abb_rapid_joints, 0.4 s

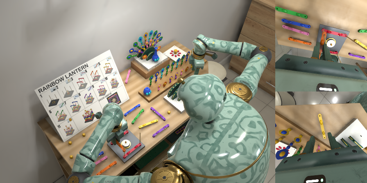R joints 105 91 -97 109 -123 102 -56, 411 -491 78, 0 0 -100, -67 74 0, 44. L joints 85 36 -71 118 128 -131 -63, 445 134 94, 0 0 -100, -15 -99 0, 11. Torso joints 219. Base. Camera -29 555 1166, 42 -50 -76, -77 -64 0
T_ROB_R: MoveAbsJ [104.8,90.9,-96.8,109.2,-123.5,101.8,-55.6], vmax, fine, tool0;
T_ROB_R: g_MoveTo 43.9;
T_ROB_L: MoveAbsJ [84.6,36.0,-70.8,118.2,127.7,-130.9,-62.5], vmax, fine, tool0;
T_ROB_L: g_MoveTo 10.9;
Set_torso [219.2];
Set_base [0.0,0.0,0.0];

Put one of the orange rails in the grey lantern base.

T_ROB_R: MoveAbsJ [104.8,90.9,-96.8,109.2,-123.5,101.7,-55.6], vmax, fine, tool0;
T_ROB_L: MoveAbsJ [75.2,35.2,-68.7,117.1,118.5,-130.3,-66.5], vmax, fine, tool0;
T_ROB_L: g_MoveTo 21.9;
Set_base [0.0,0.1,0.0];
